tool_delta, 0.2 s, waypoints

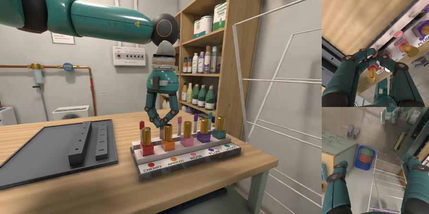R 347 -138 -130, 0 100 0, -70 0 71, 126, tips 0 -75 146, 12 74 147, -12 74 147. L 1 139 376, -3 100 7, 90 6 -44, 0, tips 0 7 145, 12 -8 146, -12 -3 146. Base. Head 45 14. Camera 239, 0 25 97, 100 0 0

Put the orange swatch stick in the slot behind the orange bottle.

R500500500i500500500m500500500 L500500500500500500503t500504500i500496500m500495500 B500500500 E499500
